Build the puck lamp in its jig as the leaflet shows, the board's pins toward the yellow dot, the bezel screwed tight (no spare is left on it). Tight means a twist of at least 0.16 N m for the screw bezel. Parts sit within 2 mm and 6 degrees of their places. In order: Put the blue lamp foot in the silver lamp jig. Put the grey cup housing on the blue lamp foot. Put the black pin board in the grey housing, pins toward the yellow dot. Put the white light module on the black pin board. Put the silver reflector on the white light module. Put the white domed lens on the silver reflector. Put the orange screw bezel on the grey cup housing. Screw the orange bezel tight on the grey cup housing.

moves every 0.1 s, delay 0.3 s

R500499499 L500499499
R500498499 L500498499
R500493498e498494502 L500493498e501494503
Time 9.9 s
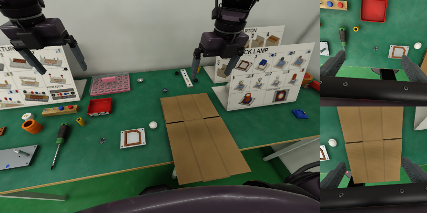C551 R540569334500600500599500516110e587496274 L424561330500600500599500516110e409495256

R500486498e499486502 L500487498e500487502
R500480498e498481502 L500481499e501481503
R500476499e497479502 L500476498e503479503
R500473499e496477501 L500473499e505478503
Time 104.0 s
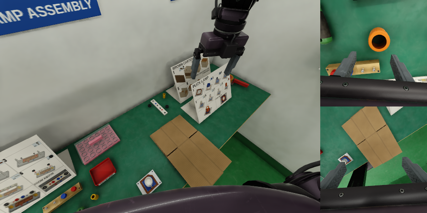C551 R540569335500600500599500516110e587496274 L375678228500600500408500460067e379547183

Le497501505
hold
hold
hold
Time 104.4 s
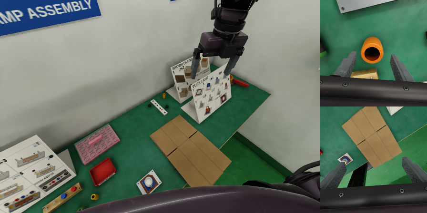C551 R540570335500600500599500516110e587496274 L375682225500600500407500463067e378548185

hold
hold
L502499500
hold
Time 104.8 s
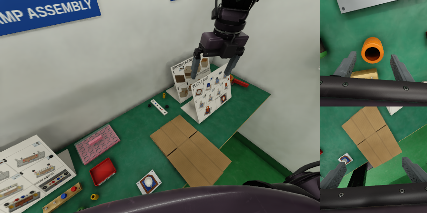C551 R540569335500600500599500516110e587496274 L375681225500600500407500463067e378547186

L502499499
hold
hold
L501503500
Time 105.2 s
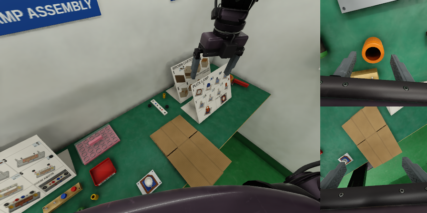C551 R540569335500600500599500516110e587496274 L375681225500600500407500463067e378547185

L501508501e492502514
L501512501e489503520
L501514500e489504521
L501514499e489503523
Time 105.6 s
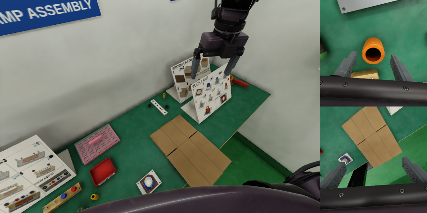C551 R540569335500600500599500516110e587496275 L375683225500600500407500463067e376548188

L502513499e490504523
L502511500
L501508499
L501504499
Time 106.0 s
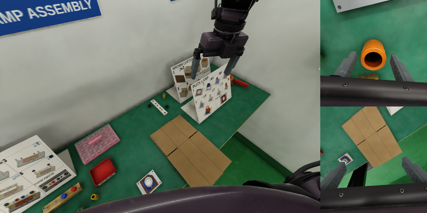C551 R540570335500600500599500516110e587496274 L376690225500600500407500463067e372550198

hold
hold
hold
L500499500500500500477
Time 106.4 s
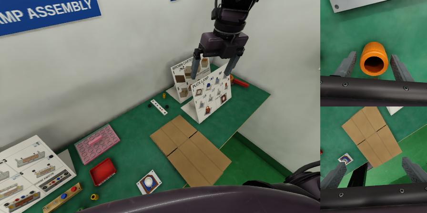C551 R540570335500600500599500516110e587496274 L376692225500600500407500463067e371551200

hold
hold
hold
hold
L501499499500500501493
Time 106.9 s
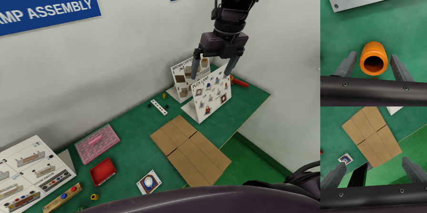C551 R540570335500600500599500516110e587496274 L375692225500600500407500463049e371551200

L502496499
L502491499
L502481499e505486490
L502469499500499500500e509479484
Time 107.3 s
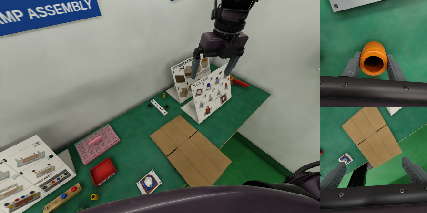C551 R540570335500600500599500516110e587496274 L375692225500600500407500463048e371551200

L505463501500496499500e513477478
L510462506500493500500e515481476
L512469506500492500500e513486481
L509480505500493500500
